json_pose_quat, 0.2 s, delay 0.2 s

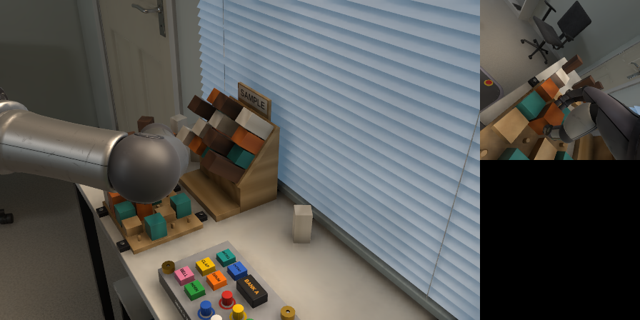R 341 -44 792, -1 2 -100, 3 100 2, 36, tips 12 14 104, 20 63 105, 6 63 106, -8 36 47. Base. Camera 53 -878 1390, 48 71 -51, 83 -56 0
{"arm": {"position": [0.341, -0.044, 0.792], "rotation": [0.006, -0.013, -1.000, -0.009], "gripper": 0.036, "thumb": [0.012, 0.014, 0.104], "index": [0.020, 0.063, 0.105], "middle": [0.006, 0.063, 0.106], "ring": [-0.008, 0.036, 0.047]}, "base": [0.000, 0.000, 0.000]}

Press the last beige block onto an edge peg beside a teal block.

{"arm": {"position": [0.364, -0.008, 0.827], "rotation": [-0.024, 0.030, -0.999, -0.007], "gripper": 0.045, "thumb": [0.012, 0.010, 0.104], "index": [0.020, 0.068, 0.105], "middle": [0.006, 0.068, 0.106], "ring": [-0.008, 0.034, 0.054]}}
